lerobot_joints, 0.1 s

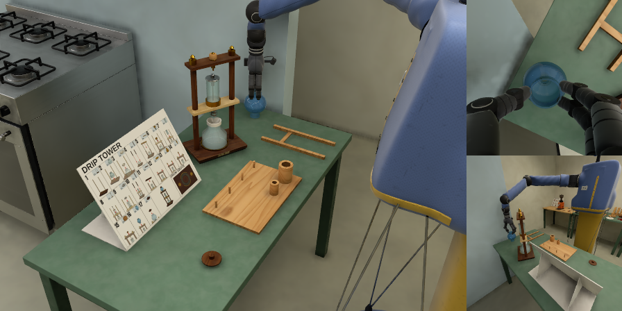R joints 95 52 -123 75 -63 10 1, 827 -585 123, -1 0 -100, -41 91 0, 46, tips 0 -34 176, 15 35 178, -15 34 178. Torso joints 750. Base. Camera 11 1191 1136, 38 -73 -57, -89 -46 0
{"j1.pos": 95.5, "j2.pos": 51.6, "j3.pos": -123.2, "j4.pos": 74.7, "j5.pos": -63.0, "j6.pos": 10.4, "j7.pos": 0.6, "grip.pos": 30, "thumb_x.pos": 0.0, "thumb_y.pos": -34.0, "thumb_z.pos": 176.2, "index_x.pos": 15.2, "index_y.pos": 34.7, "index_z.pos": 178.1, "middle_x.pos": -15.2, "middle_y.pos": 33.7, "middle_z.pos": 177.7, "t1.pos": 750.1, "forward.pos": 0.0, "left.pos": 0.0, "turn_left.pos": 0.0}

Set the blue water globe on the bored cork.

{"j1.pos": 95.8, "j2.pos": 51.7, "j3.pos": -123.1, "j4.pos": 74.8, "j5.pos": -63.3, "j6.pos": 10.4, "j7.pos": 0.6, "grip.pos": 20, "thumb_x.pos": 0.0, "thumb_y.pos": -18.1, "thumb_z.pos": 172.3, "index_x.pos": 15.2, "index_y.pos": 20.9, "index_z.pos": 175.3, "middle_x.pos": -15.2, "middle_y.pos": 21.8, "middle_z.pos": 174.8, "t1.pos": 750.2, "forward.pos": 0.0, "left.pos": 0.0, "turn_left.pos": 0.0}
